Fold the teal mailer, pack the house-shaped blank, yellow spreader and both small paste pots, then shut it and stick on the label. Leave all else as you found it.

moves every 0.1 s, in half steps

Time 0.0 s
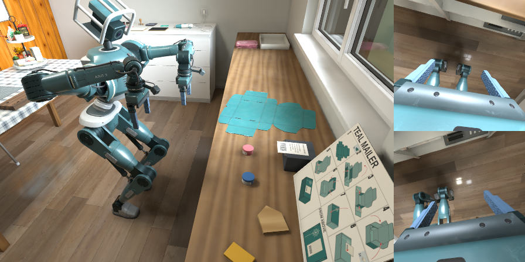C534 R440626465499600500481500402110e370576438 L480642543500600500480500402110e480598618

hold
R500494500 L500494500
R500482500e500482500 L500482500e500482500
R500470500e500470500 L500470500e500470500
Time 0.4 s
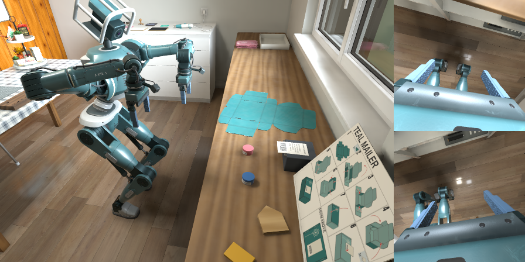C534 R440624465499600500481500402110e370574439 L480640543500600500480500402110e480597618

R500470500e502468499 L500470500e500468500
R500484500e500482500 L500484500e503482500
R500496500
hold
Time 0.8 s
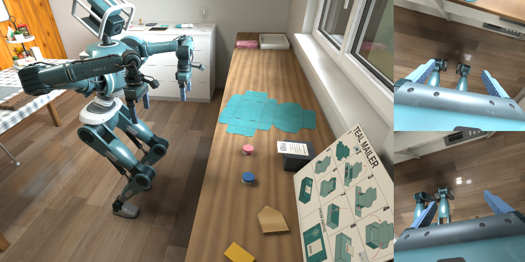C534 R440621465499600500481500402110e370570438 L480637543500600500480500402110e480592618

hold
hold
L500500500
B501502499
B504505498
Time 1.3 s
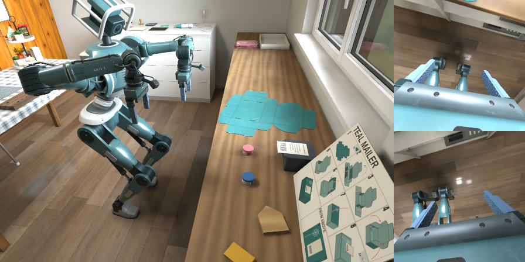C534 R440621465499600500481500402110e370570439 L480637543500600500480500402110e480592618

B509510496
B514515494
B518520491
B521524489
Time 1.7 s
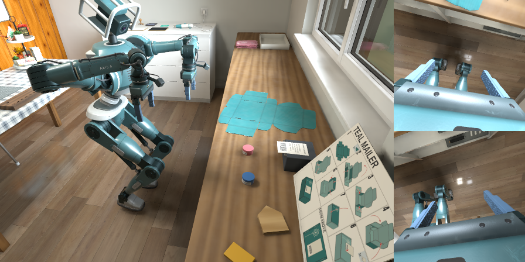C534 R446621469499600500479500402110e374570443 L487637546500600500478500402110e487592621

B524528487
B527531487
B530534486
B532536484
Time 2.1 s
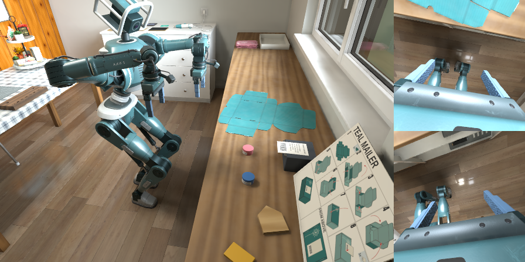C534 R456621478499600500475500403110e383570454 L500637553500600500474500403110e502592627

B533538483
B534539483
B533538484
B534538483
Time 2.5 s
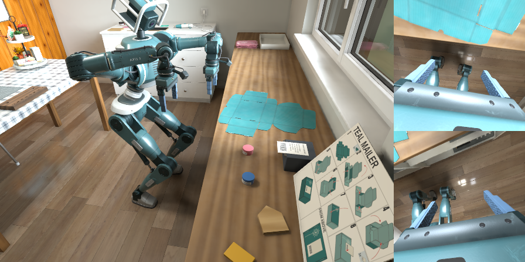C534 R468621487499600500470500405110e394570467 L516637560500600500470500405110e522592634

B532536484
B531535485
B528532486
B526529487
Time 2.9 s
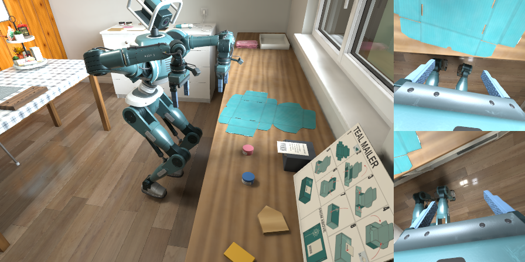C534 R480621495499600500466500406110e405570478 L531637566500600500465500406110e540592639

B523526489
B519522491
B515518492
B511512494
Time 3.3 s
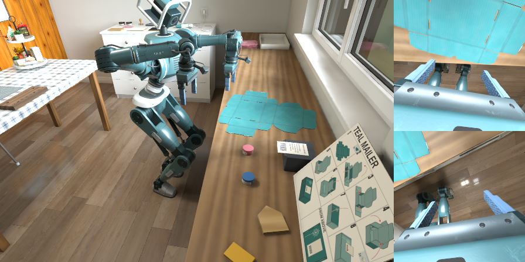C534 R487621499499600500464500407110e412570485 L540637569500600500463500407110e552592642

B507508496
hold
hold
hold
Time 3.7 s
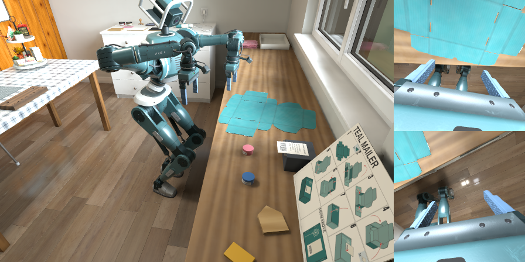C534 R488621500499600500463500407110e414570487 L541637569500600500463500407110e555592643

hold
hold
R500500500500500500460 L530516499495526497490
R500500500500500500460 L560534496489554496500
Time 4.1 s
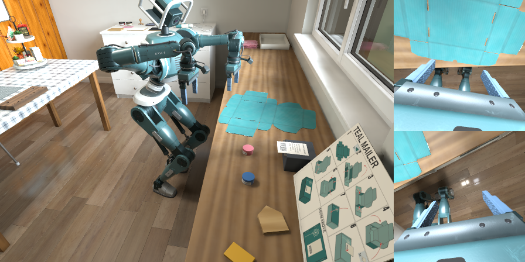C534 R487621500499600500463500407100e414570486 L545639569501600497452498413104e555593643

R500500500500500500460 L576544496486570496500
R500500500500500500460 L573542496485572494500
R500500500500500500460 L576542496484574492500
R500500500500500500460 L576540496484574492500
